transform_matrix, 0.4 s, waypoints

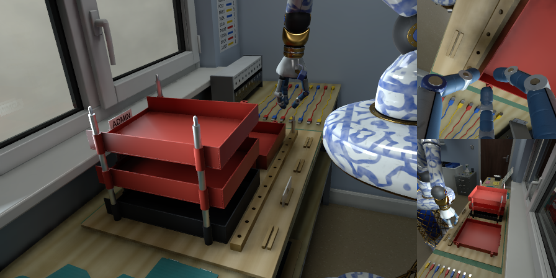R 369 -212 157, 8 1 -100, 100 0 8, 22, tips 0 -19 146, 17 9 147, -17 10 146. Base. Camera 152 784 519, 41 -81 -42, -90 -42 -8
matrix: -0.005 0.997 0.080 0.369 1.000 0.004 0.006 -0.212 0.006 0.080 -0.997 0.157; gripper: 0.022; thumb: 0.000 -0.019 0.146; index: 0.017 0.009 0.147; middle: -0.017 0.010 0.146
base: 0.000 0.000 0.000

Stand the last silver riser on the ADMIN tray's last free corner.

matrix: -0.005 0.996 0.084 0.362 1.000 0.005 0.001 -0.275 0.000 0.084 -0.996 0.107
